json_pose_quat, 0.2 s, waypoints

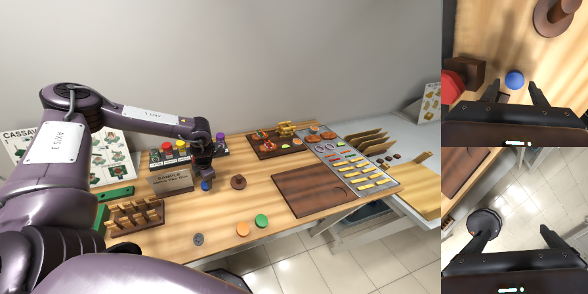R 362 -507 268, 0 0 -100, 0 -100 0, 110. L 449 215 49, 0 0 -100, -63 -77 0, 62. Base. Head 20 44. Camera 132 27 619, 67 25 -70, 34 -94 0
{"right": {"position": [0.362, -0.507, 0.268], "rotation": [0.001, -1.000, 0.000, 0.001], "gripper": 0.110}, "left": {"position": [0.449, 0.215, 0.049], "rotation": [0.000, 0.942, -0.336, 0.000], "gripper": 0.062}, "base": [0.000, 0.000, 0.000], "head": [0.352, 0.775]}

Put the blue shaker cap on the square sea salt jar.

{"left": {"position": [0.448, 0.215, 0.029]}}
